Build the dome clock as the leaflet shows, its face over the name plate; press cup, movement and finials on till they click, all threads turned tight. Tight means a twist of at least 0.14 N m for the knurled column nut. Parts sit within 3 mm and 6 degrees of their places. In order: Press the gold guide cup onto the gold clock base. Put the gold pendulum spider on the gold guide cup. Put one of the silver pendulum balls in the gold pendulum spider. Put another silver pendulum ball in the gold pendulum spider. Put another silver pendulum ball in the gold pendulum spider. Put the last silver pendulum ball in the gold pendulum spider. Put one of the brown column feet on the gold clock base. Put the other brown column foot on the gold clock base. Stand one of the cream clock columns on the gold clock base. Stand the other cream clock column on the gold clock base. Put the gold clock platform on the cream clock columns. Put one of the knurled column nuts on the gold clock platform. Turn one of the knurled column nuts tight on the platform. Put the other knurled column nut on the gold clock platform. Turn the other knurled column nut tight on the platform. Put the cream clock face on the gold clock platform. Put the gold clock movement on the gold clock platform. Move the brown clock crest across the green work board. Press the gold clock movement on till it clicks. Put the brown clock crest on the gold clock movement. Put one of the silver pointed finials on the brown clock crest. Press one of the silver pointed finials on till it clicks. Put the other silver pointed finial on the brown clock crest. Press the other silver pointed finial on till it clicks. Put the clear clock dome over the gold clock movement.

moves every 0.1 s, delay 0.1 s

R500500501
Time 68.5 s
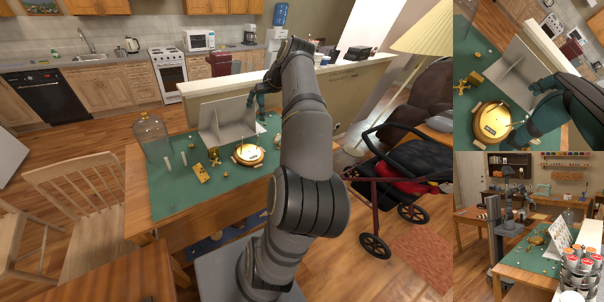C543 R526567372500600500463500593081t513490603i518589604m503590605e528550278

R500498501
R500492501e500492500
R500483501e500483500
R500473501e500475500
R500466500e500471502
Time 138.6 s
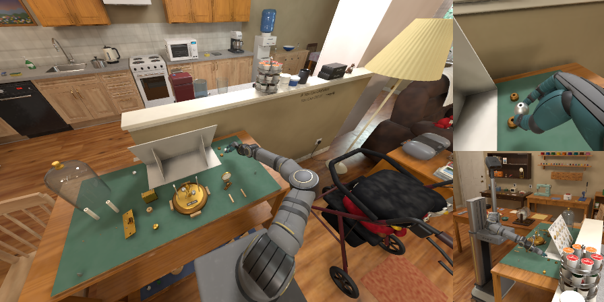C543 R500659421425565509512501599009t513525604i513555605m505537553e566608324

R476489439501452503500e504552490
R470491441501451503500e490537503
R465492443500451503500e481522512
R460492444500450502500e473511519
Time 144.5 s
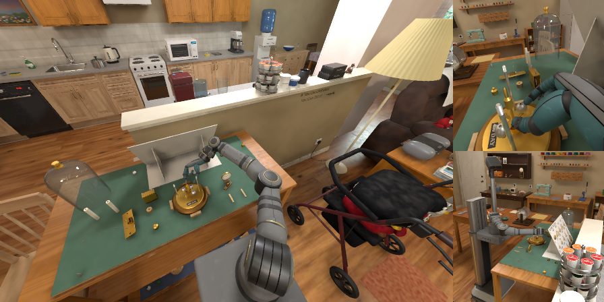C543 R458646357493562422400498508016t513520604i513559605m505537555e541623335

R500437500m500500505e498474502
R500439499m500501503e495476501
R500446499m500500502
R501457499m500500502
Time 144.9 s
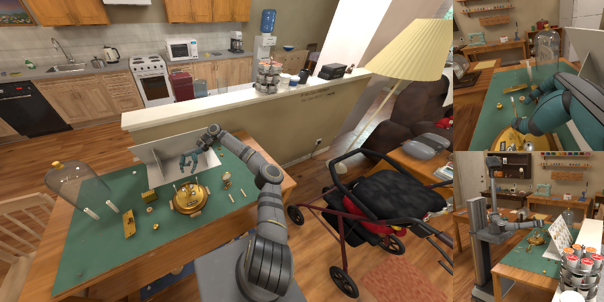C543 R458627356493562422400498508016t513519604i513559606m505536560e540615336

R500472500
hold
Rm500501501
hold
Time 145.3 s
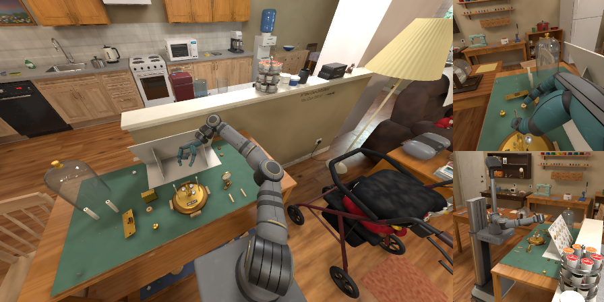C543 R458618356493562422400498508016t513519604i513559606m505536562e538609336

hold
hold
B500506500
B500517500
B500531500
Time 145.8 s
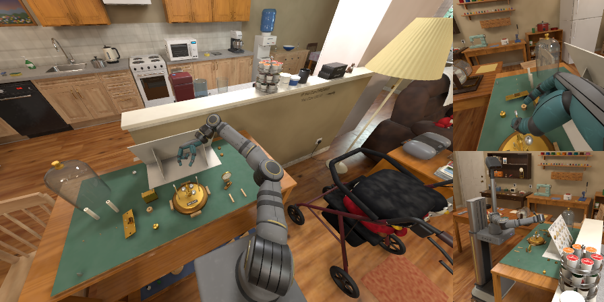C543 R458618356492562422400498508017t513519604i513559606m505537563e538609336

B500542501
B500552501
B500561501
B500567500
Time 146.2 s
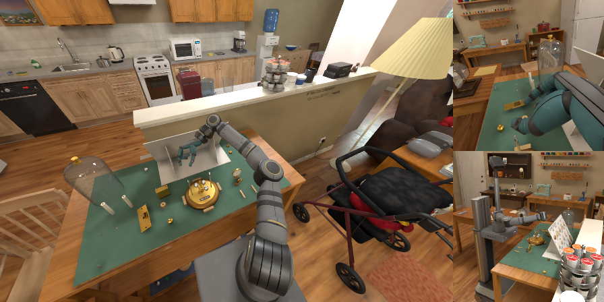C543 R458618356492562422400498508017t513519604i513559606m505537563e541609337

B500571500
B500572501
B500570501
B500566501
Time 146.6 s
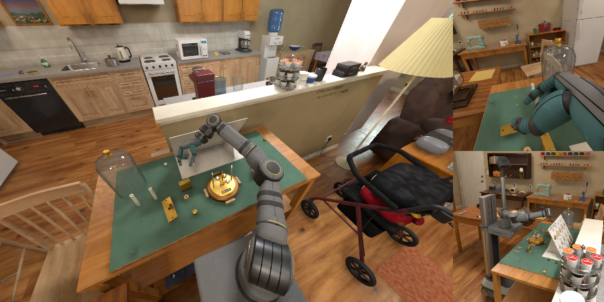C543 R458618356493562422400498508017t513519604i513559606m505537563e542609337

B500559500
B500550500
B500539500
R503499501 B500528501
